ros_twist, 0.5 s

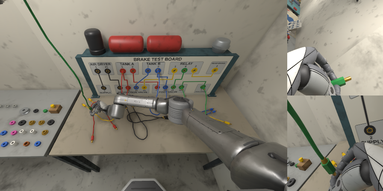R 552 344 93, -19 82 -54, 97 23 0, 0, tips 19 46 123, 20 56 124, 7 48 68, -11 46 61. L 555 318 705, 99 -10 -9, -9 -99 6, 0, tips 18 -40 121, 19 -64 123, 7 -48 68, -11 -46 60. Base. Head -1 47. Camera 135 1 703, 68 -1 -73, -1 -100 0

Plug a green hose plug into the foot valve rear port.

right_twist: {linear: {x: 0.000, y: 0.001, z: 0.000}, angular: {x: 0.00, y: 0.00, z: 0.00}}
right_gripper: {position: 0.000}
right_thumb: {thumb_x: -0.002, thumb_y: -0.019, thumb_z: 0.006}
right_index: {index_x: -0.004, index_y: 0.015, index_z: 0.009}
right_middle: {middle_x: 0.000, middle_y: 0.000, middle_z: 0.013}
right_ring: {ring_x: 0.000, ring_y: -0.002, ring_z: 0.011}
left_twist: {linear: {x: 0.000, y: 0.000, z: 0.029}, angular: {x: 0.01, y: -0.03, z: 0.00}}
left_gripper: {position: 0.000}
left_thumb: {thumb_x: 0.000, thumb_y: 0.000, thumb_z: 0.000}
left_index: {index_x: 0.000, index_y: 0.000, index_z: 0.000}
left_middle: {middle_x: 0.000, middle_y: 0.000, middle_z: 0.000}
left_ring: {ring_x: 0.000, ring_y: 0.000, ring_z: 0.000}
cmd_vel: {linear: {x: 0.000, y: 0.000}, angular: {z: 0.000}}
head: {pan: 0.00, tilt: 0.00}
